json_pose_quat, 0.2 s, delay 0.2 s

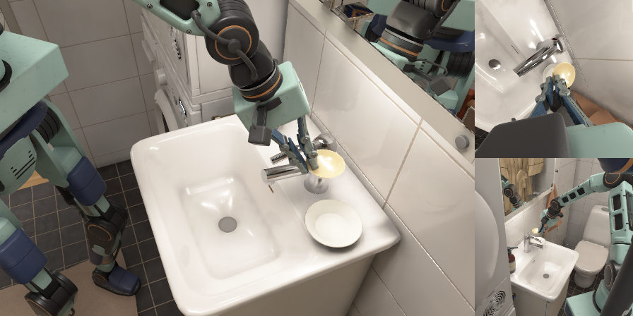R 651 104 1009, 40 21 -89, 79 42 45, 6. Camera 728 -377 1520, -27 63 -73, 92 39 0
{"arm": {"position": [0.651, 0.104, 1.009], "rotation": [0.122, 0.501, 0.833, 0.199], "gripper": 0.006}}

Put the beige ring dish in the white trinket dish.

{"arm": {"position": [0.689, 0.084, 0.933], "rotation": [0.126, 0.520, 0.822, 0.193], "gripper": 0.000}}
